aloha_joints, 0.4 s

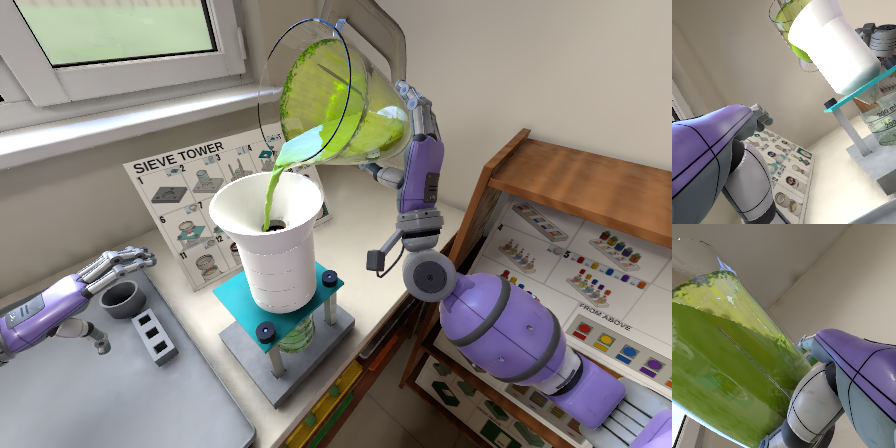R joints 39 39 -22 122 85 45 -36, 539 -209 364, 94 22 24, -14 -41 90, 96, tips 18 -7 124, 21 111 119, 2 99 127, -23 90 124. L joints 41 40 -1 91 115 -62 -72, 529 213 120, 35 -61 -71, -36 61 -71, 96, tips 16 36 106, 21 -130 107, 4 -131 108, -13 -131 105. Torso joints 396. Base. Head -18 39. Camera 180 -26 506, 74 -24 -63, -31 -95 0
[0.710, 0.702, -0.026, 1.581, 2.003, -1.073, -1.260, 1.00, 0.016, 0.036, 0.106, 0.021, -0.130, 0.107, 0.004, -0.131, 0.108, -0.013, -0.131, 0.105, 0.686, 0.677, -0.387, 2.129, 1.481, 0.777, -0.635, 1.00, 0.018, -0.007, 0.124, 0.021, 0.111, 0.119, 0.002, 0.099, 0.127, -0.023, 0.090, 0.124, 0.396, 0.000, 0.000, 0.000, -0.312, 0.686]

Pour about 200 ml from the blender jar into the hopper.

[0.707, 0.702, -0.024, 1.583, 2.004, -1.073, -1.260, 1.00, 0.016, 0.037, 0.106, 0.021, -0.131, 0.107, 0.004, -0.130, 0.108, -0.013, -0.131, 0.105, 0.690, 0.670, -0.382, 2.137, 1.497, 0.772, -0.662, 0.84, 0.015, 0.017, 0.124, 0.021, 0.111, 0.118, 0.004, 0.078, 0.126, -0.020, 0.075, 0.124, 0.396, 0.000, 0.000, 0.000, -0.311, 0.686]
